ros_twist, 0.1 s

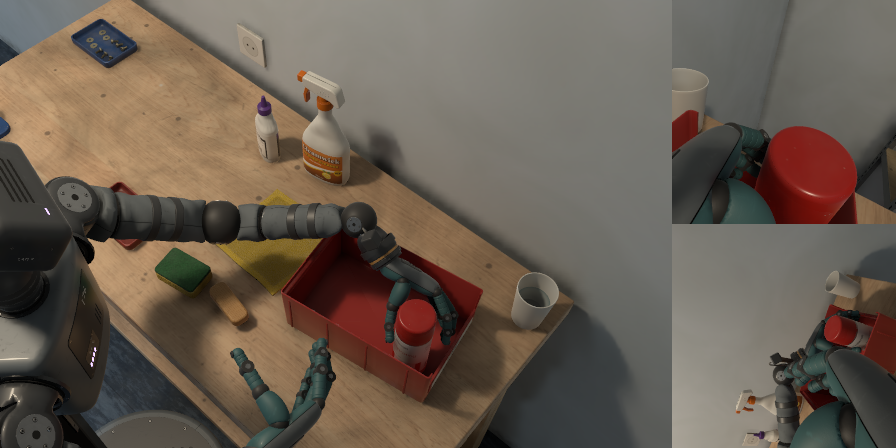R 409 -102 363, -21 97 14, 88 25 -40, 96, tips 15 -12 123, 21 106 124, 4 106 125, -13 107 122, -28 104 102. L 627 36 110, -6 -78 -62, -100 7 0, 79, tips 15 1 124, 21 -94 125, 4 -94 125, -13 -95 122, -28 -95 107. Camera 463 -509 1227, 3 58 -82, 100 -5 0

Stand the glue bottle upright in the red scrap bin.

right_twist: {linear: {x: 0.000, y: 0.000, z: 0.000}, angular: {x: 0.00, y: 0.00, z: 0.00}}
right_gripper: {position: 0.096}
right_thumb: {thumb_x: 0.000, thumb_y: 0.000, thumb_z: 0.000}
right_index: {index_x: 0.000, index_y: 0.000, index_z: 0.000}
right_middle: {middle_x: 0.000, middle_y: 0.000, middle_z: 0.000}
right_ring: {ring_x: 0.000, ring_y: 0.000, ring_z: 0.000}
right_little: {little_x: 0.000, little_y: 0.000, little_z: 0.000}
left_twist: {linear: {x: 0.005, y: 0.031, z: 0.047}, angular: {x: 0.00, y: 0.00, z: 0.00}}
left_gripper: {position: 0.080}
left_thumb: {thumb_x: 0.000, thumb_y: 0.000, thumb_z: 0.000}
left_index: {index_x: 0.000, index_y: 0.000, index_z: 0.000}
left_middle: {middle_x: 0.000, middle_y: 0.000, middle_z: 0.000}
left_ring: {ring_x: 0.000, ring_y: 0.000, ring_z: 0.000}
left_little: {little_x: 0.000, little_y: 0.000, little_z: 0.000}
